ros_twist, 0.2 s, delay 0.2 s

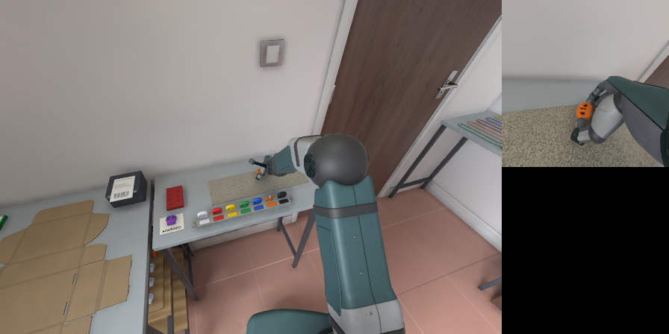R 676 226 19, 10 42 -90, 98 -21 1, 21, tips 16 22 106, 17 71 107, 6 44 68. Base. Head 7 44. Camera 21 183 683, 71 9 -69, 12 -99 0

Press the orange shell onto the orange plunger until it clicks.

twist: {linear: {x: -0.018, y: -0.021, z: 0.002}, angular: {x: -1.02, y: -0.28, z: 1.35}}
gripper: {position: 0.017}
thumb: {thumb_x: 0.000, thumb_y: 0.000, thumb_z: 0.000}
index: {index_x: 0.000, index_y: 0.000, index_z: 0.000}
middle: {middle_x: 0.000, middle_y: 0.000, middle_z: 0.000}
cmd_vel: {linear: {x: 0.000, y: 0.000}, angular: {z: 0.00}}
head: {pan: 0.00, tilt: 0.00}
